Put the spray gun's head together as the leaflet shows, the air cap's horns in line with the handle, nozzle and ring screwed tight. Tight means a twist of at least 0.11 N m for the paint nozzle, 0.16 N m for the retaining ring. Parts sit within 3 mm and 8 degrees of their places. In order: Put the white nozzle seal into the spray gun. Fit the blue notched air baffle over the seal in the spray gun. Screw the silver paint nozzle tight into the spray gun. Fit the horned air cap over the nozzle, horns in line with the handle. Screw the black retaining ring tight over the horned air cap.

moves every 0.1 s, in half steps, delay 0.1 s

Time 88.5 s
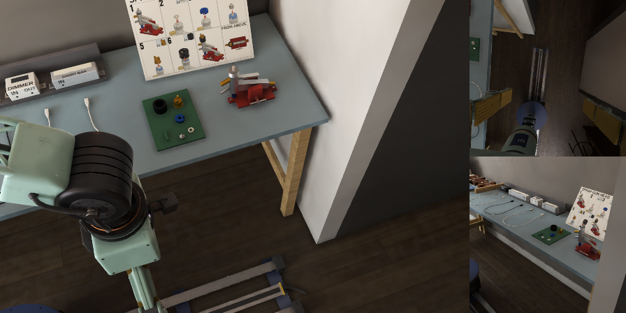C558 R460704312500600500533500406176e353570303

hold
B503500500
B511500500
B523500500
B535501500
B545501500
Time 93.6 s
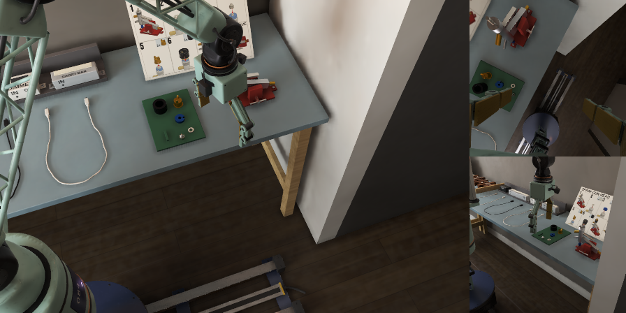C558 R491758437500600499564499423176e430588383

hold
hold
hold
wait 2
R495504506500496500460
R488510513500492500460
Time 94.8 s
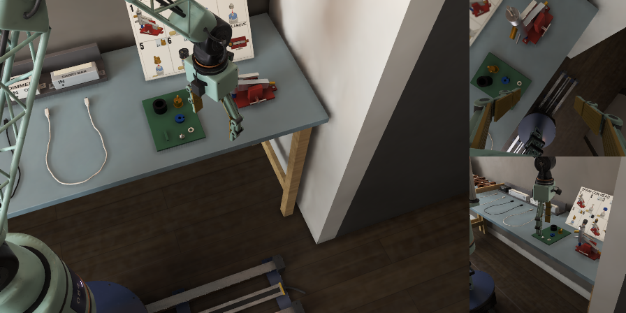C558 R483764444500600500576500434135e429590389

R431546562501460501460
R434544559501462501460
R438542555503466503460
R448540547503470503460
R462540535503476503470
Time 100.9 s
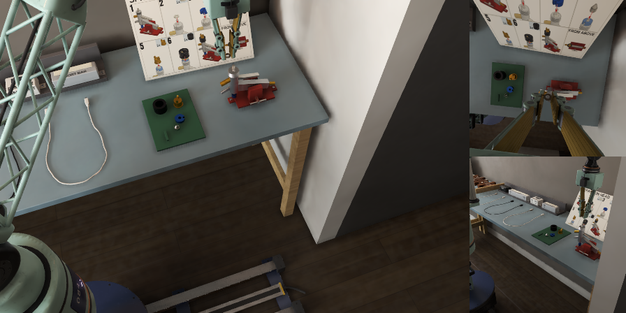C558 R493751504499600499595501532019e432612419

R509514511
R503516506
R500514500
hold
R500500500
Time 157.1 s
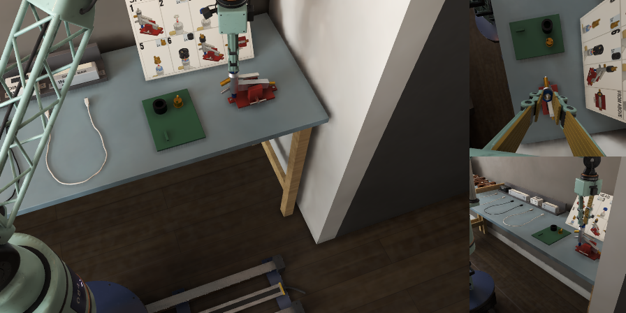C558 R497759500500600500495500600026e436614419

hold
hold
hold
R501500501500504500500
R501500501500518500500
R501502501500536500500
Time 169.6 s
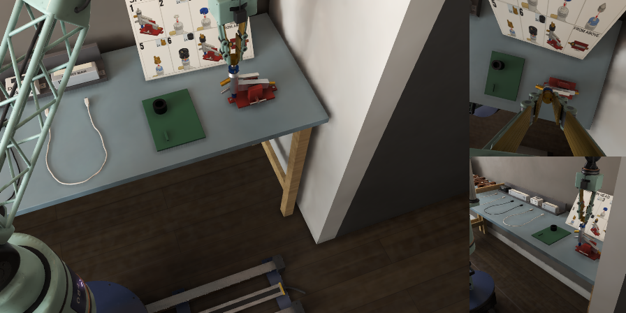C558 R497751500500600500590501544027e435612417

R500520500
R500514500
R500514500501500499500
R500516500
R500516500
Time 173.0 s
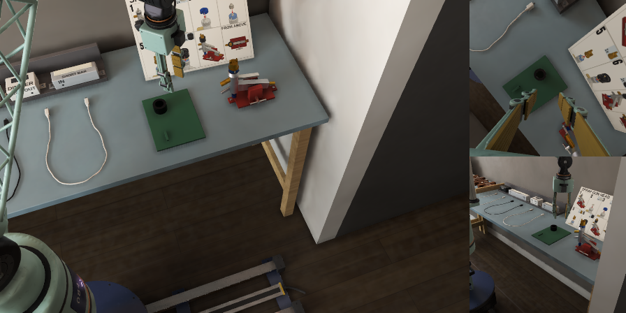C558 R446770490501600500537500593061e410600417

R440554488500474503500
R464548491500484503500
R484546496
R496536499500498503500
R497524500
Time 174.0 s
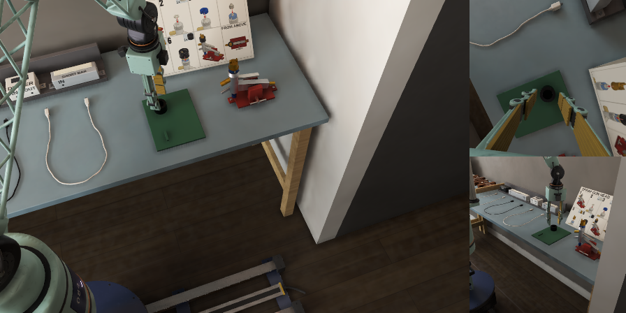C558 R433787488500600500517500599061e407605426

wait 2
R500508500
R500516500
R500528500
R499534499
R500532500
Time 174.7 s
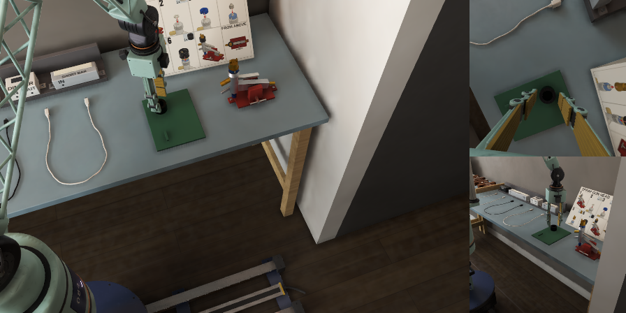C558 R433791488500600500517500599061e407607427

R500522500
R500514500
R500512500
hold
hold
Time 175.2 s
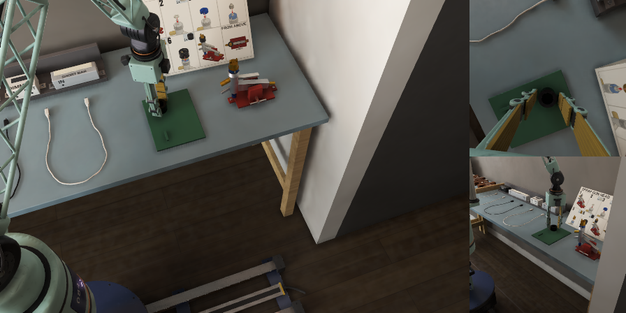C558 R433796488500600500517500599061e409611431

R499500499500500500476
hold
R500500500
hold
hold
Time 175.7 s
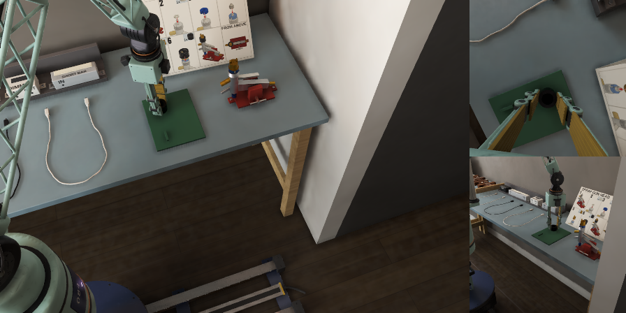C558 R432796488500600500517500599046e409611431

hold
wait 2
R500490500
R500476500
R500454500
R504436501500498500500
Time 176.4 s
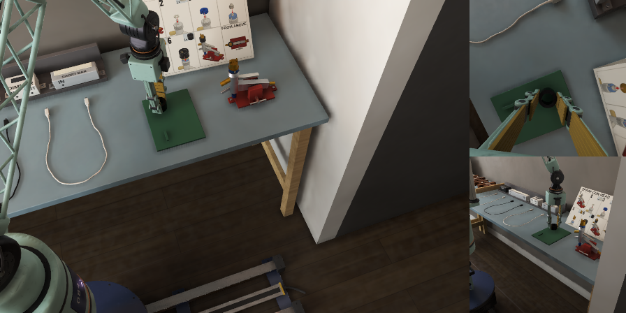C558 R433793488500600500517500599045e408610430

R526422505500490500500
R547418508499482501500
R568424515499474501500
R581432516499468501500
R585436517499464499500
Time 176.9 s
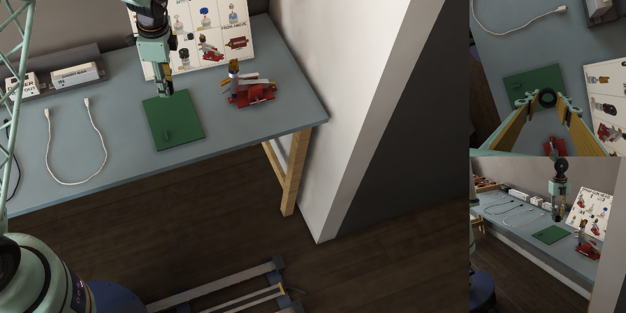C558 R443773490500600501502499600045e409601419

R588436517499464499500
R588436517500466497500
R587438518500466497500
R585438517500466497500
R585438517500466497500
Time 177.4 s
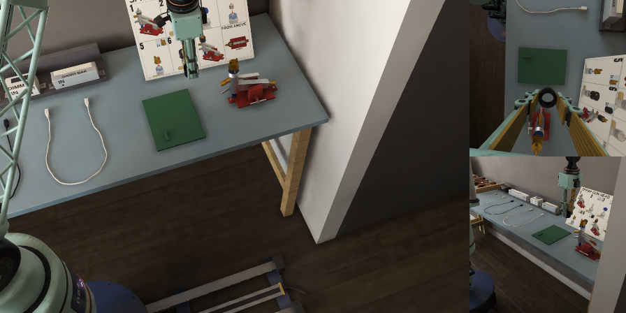C558 R465756494499600500470500595045e417600414

R588440517501466499500
R590446518501466499500
R587460515500468497500
R581476516500472497500
R568494515500476497500
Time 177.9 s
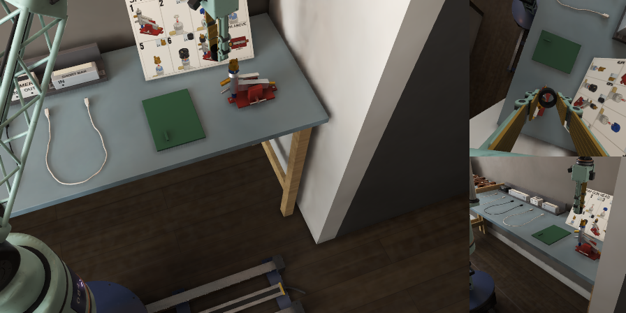C558 R487742498499600500443500582045e426603412

R554508512501482499500
R533520506501490499500
R516528501
R504526501501498496500
R501518501
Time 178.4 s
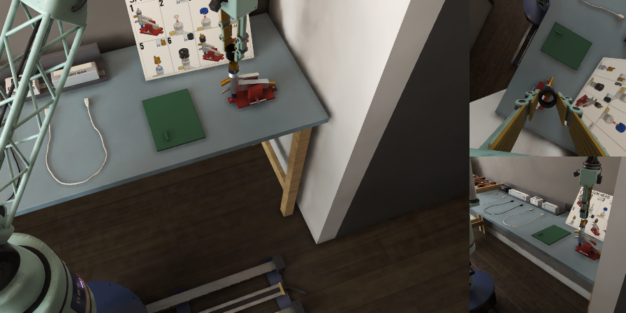C558 R497745500499600500434499576045e434610415

R497510500
hold
R500500500
hold
R500502500
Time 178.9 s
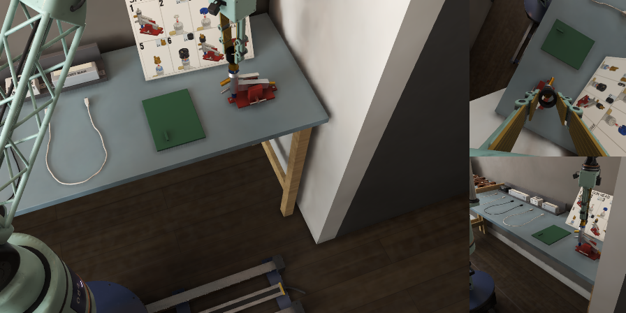C558 R497747500500600500434500575045e433610416

R500508500
R500516500
R500526500
R500534500
R500534500
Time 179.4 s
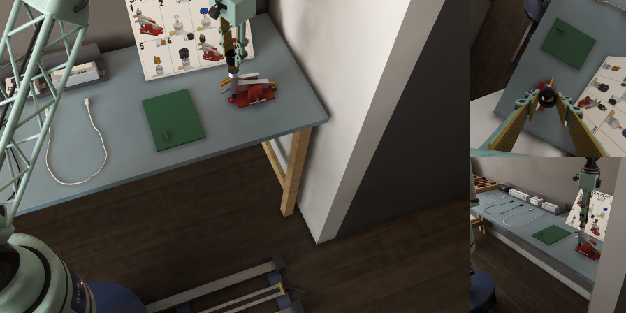C558 R497751500500600500434500575045e434611417

R500530500
R500522500
R500518500
R500512500
R500510500
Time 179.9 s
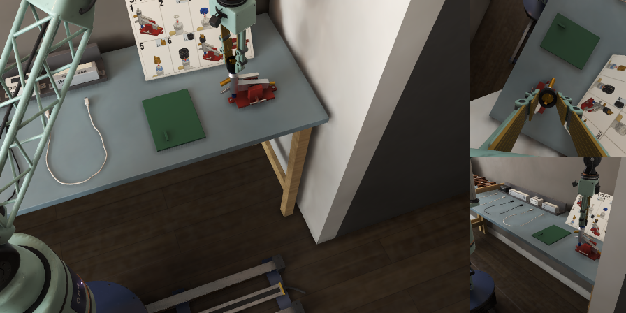C558 R497758500500600500434500575045e436614419

hold
hold
hold
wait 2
R500506500
R500512500
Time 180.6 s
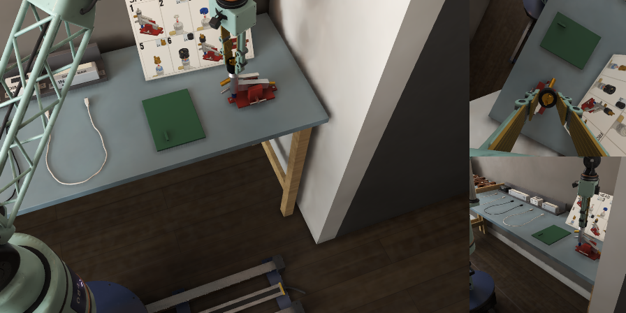C558 R497759500500600500434500575045e436614419

R500514500
R499510499500506500500
R500506500500536500500
R501502501500566500500
R501502501500582500500
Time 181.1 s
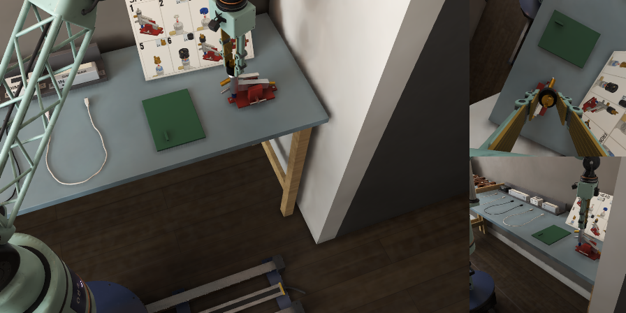C558 R497762500500600500442500582045e437615420

R501502501500584500500
R501502501500584500500
R501502501500584500500
R501502501500584500500
R500502503500584500500
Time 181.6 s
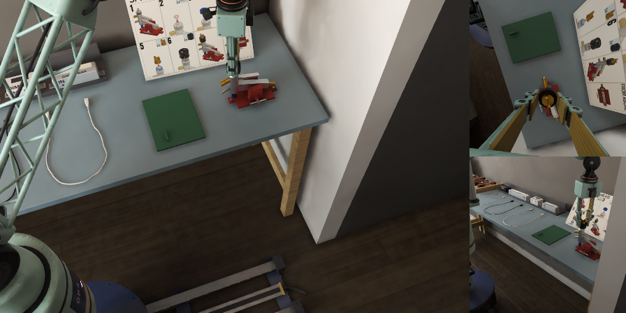C558 R497762500500600500514500599045e437616420

R500502503500586500500
R500502503500586500500
R501502501500584500500
R501502501500584500500
R500502503500584500500
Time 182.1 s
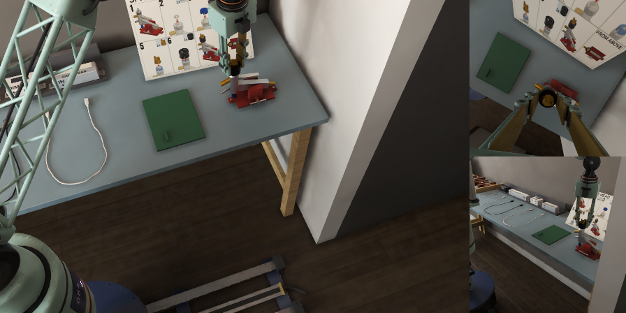C558 R497762500500600500580500560045e437616420

R500502503500584500500
R500502503500584500500
R501502501500586500500
R501502501500586500500
R501502501500584500500
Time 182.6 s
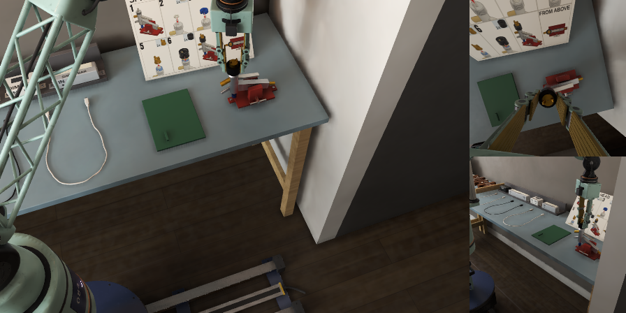C558 R497762500500600500599500487045e437615419

R500502503500584500500
R502502504500584500500
R503502503500584500500
R503502503500584500500
R501500501500584500500
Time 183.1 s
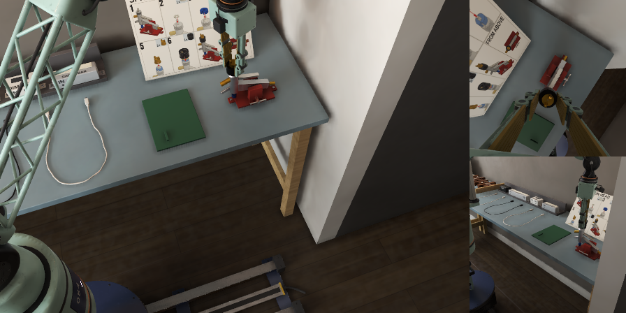C558 R497762500500600500562500421045e437616420

R501500501500584500500
R501500501499586499500
R501500501499586499500
R501500501500584500500
R501500501500584500500
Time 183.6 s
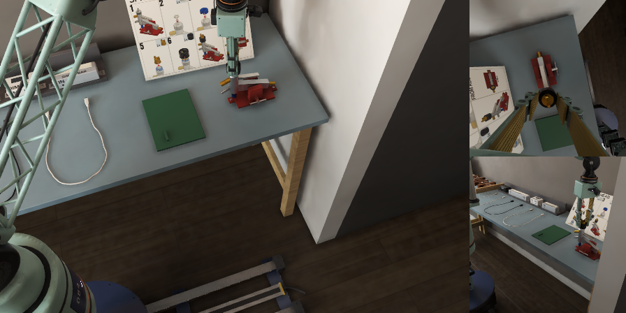C558 R497762500500600500488500401045e437615419

R501500501500584500500
R501500501500584500500
R501500501500584500500
R501500501500584500500
R501500501500584500500
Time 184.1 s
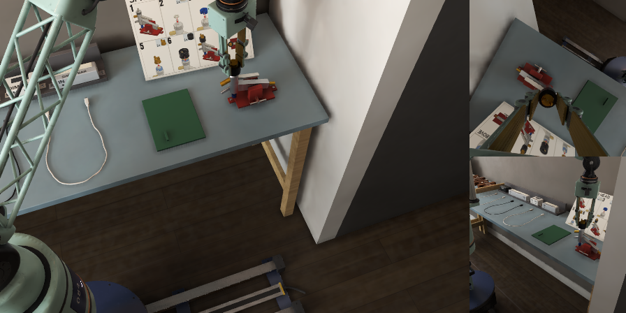C558 R497762500500600500422500437045e437615419

R501500501500584500500
R501500501500584500500
R501500501500584500500
R501500501500584500500
R501500501500578500500
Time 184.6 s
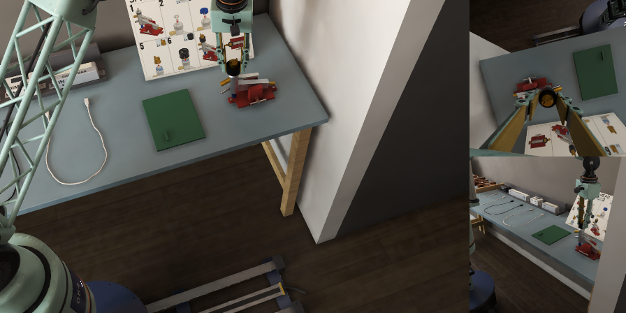C558 R497762500500600500400500509045e437615420

R501500501500550500500
hold
hold
hold
R501500501500500500510
hold
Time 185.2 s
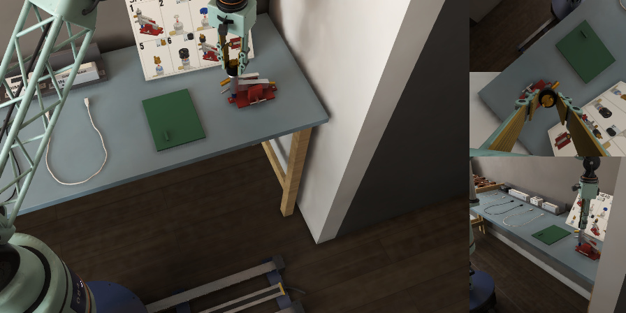C558 R497762500500600500411500546045e437616420

hold
R500500500500498500500
hold
hold
R500500500500480500500
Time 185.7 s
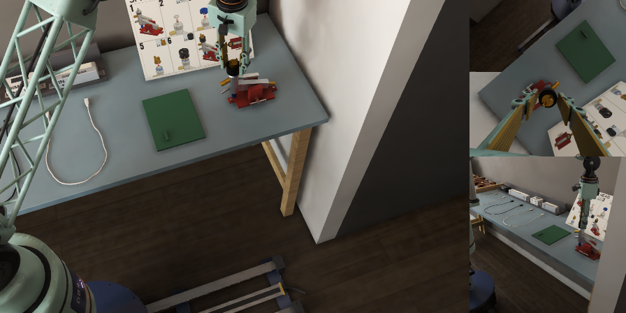C558 R497762500500600500411500546056e437616420

R500500500500448500500
R500500500500424500500
R500500500500416500500
R500500500500414500500
R500500500500416500500
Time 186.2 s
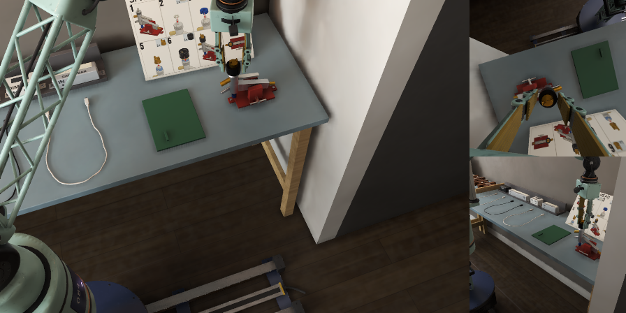C558 R497762500500600500400500499056e437616420

R500500500500416500500
R501500501500416500500
R500500500500416500500
R500500500500416500500
R500500500500416500500
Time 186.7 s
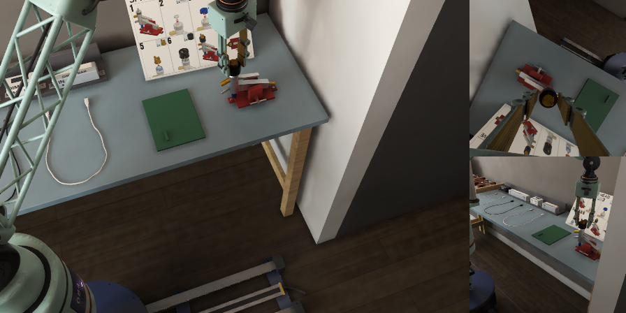C558 R497762500500600500430500429056e437616420

R500500500500416500500
R500500500500416500500
R500500500500416500500
R500500500500416500500
R500500500500416500500
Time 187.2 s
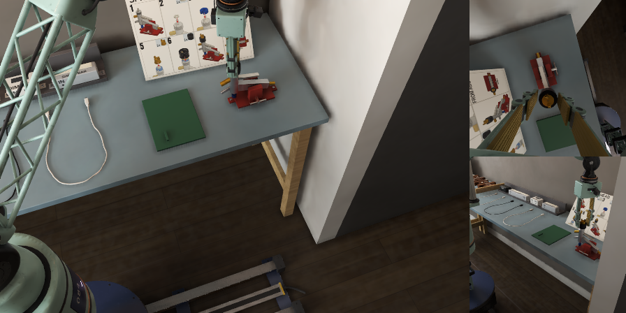C558 R497762500500600500500500400056e437615419

R500500500500416500500
R500500500500416500500
R500500500499416499500
R500500500499416499500
R500500500500416500500
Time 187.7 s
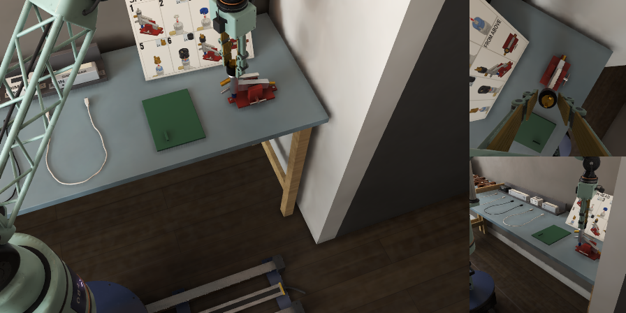C558 R497762500500600500570500429056e437616420

R500500500500416500500
R500500500500416500500
R499500501500416500500
R500500500500416500500
R500500500500416500500
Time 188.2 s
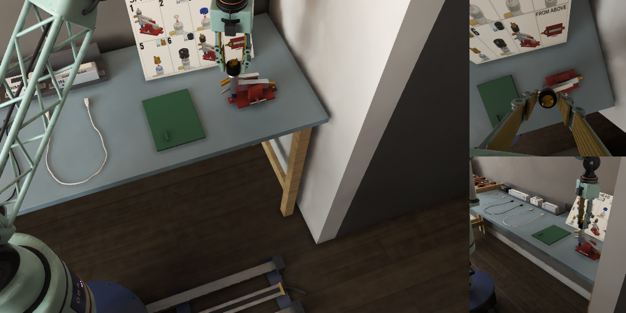C558 R497762500500600500600500499056e437616420

R500500500500416500500
R500500500500416500500
R500500500500416500500
R500500500500416500500
R500500500500416500500
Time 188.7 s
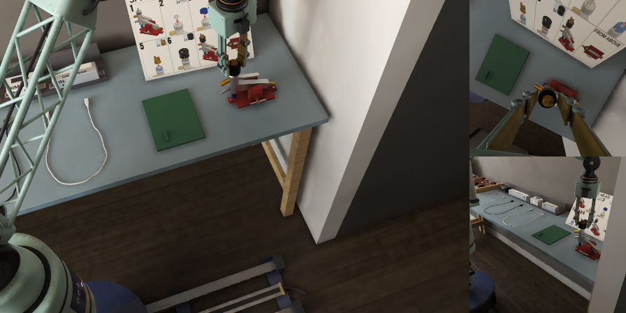C558 R497762500500600500572500570056e437616420

R500500500500416500500
R500500500500436500500
R500500500500468500500
hold
hold
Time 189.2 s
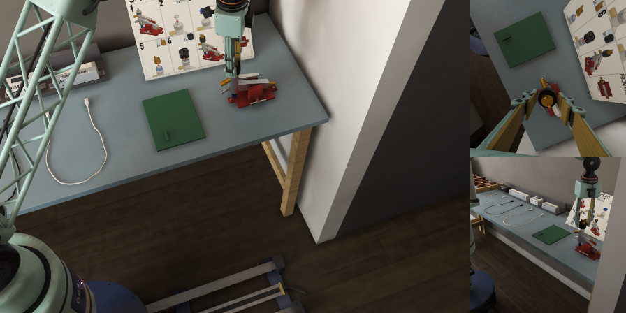C558 R497762500500600500519500598056e437616420

hold
R500500500500500500481
hold
hold
hold
R501500501
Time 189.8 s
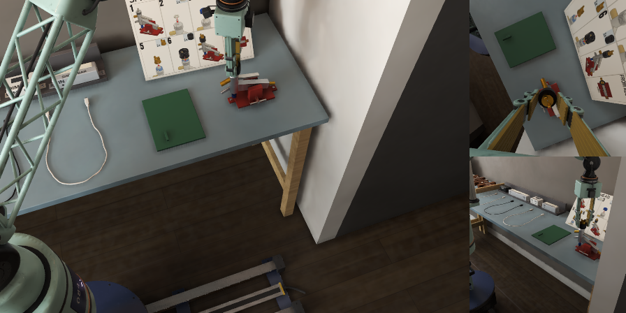C558 R497762500500600500519500598046e437616420

hold
R501500501500510500500
R501502501500526500500
R501502501500546500500
R501502501500566500500
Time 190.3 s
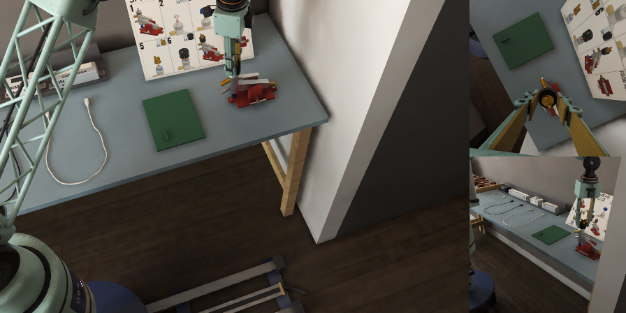C558 R497762500500600500527500596046e437616420

R501502501500580500500
R501502501500584500500
R501502501500584500500
R501502501500584500500
R501502501500584500500
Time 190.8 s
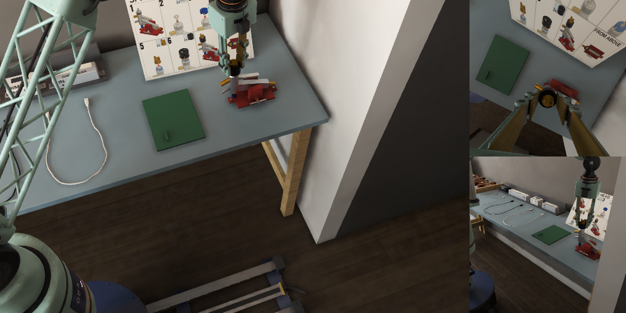C558 R497762500500600500582500557046e437616420

R501502501500584500500
R501502501500584500500
R501502501500586500500
R501502501500586500500
R501502501500584500500
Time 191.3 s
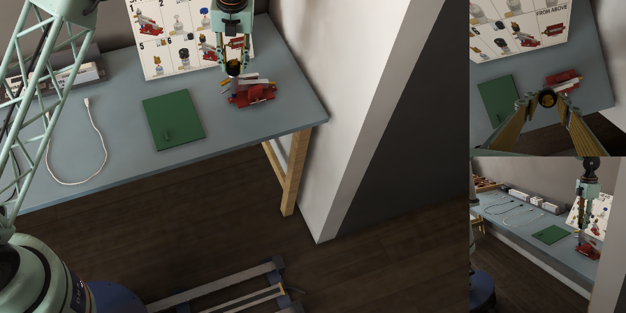C558 R497762500500600500599500484046e437616420

R501502501500584500500
R501502501500584500500
R501502501500584500500
R501502501500584500500
R501502501500584500500
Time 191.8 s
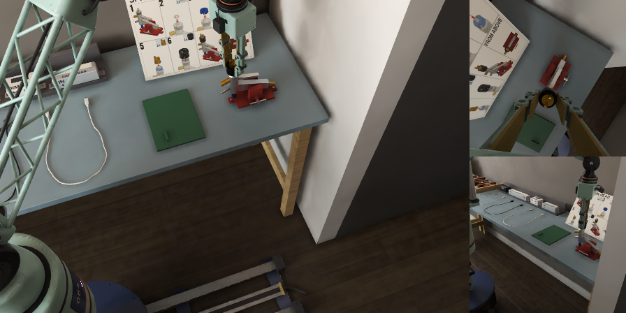C558 R497762500500600500560500420046e437616420

R501502501500584500500
R501502501500584500500
R501502501500586500500
R501500501500586500500
R501500501500584500500
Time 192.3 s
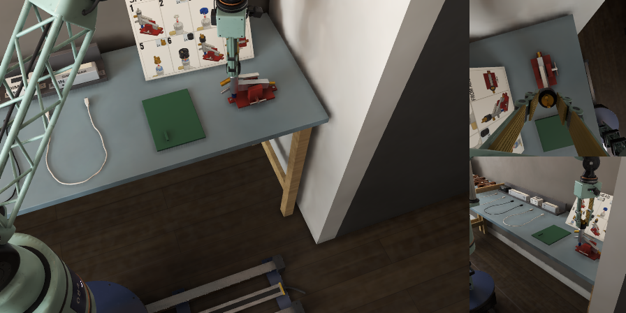C558 R497762500500600500487500401046e437615419

R501500501500584500500
R501500501500584500500
R501500501500584500500
R501500501500584500500
R501500501500584500500
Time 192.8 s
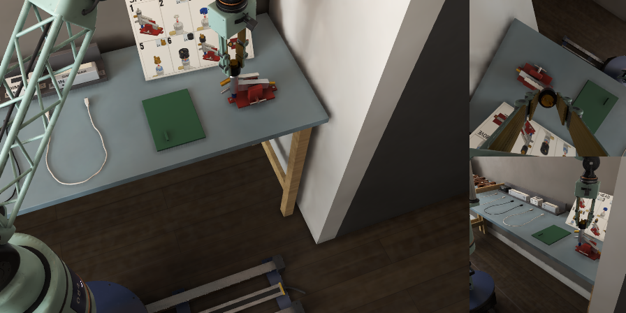C558 R497762500500600500422500438046e437615420

R501500501500584500500
R501500501500584500500
R501500501500584500500
R501500501500586500500
R501500501500580500500
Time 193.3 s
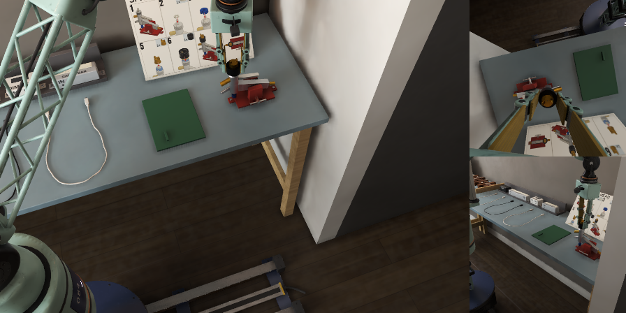C558 R497762500500600500400500509046e437616420

R501500501500550500500
hold
hold
hold
R501500501500502500510
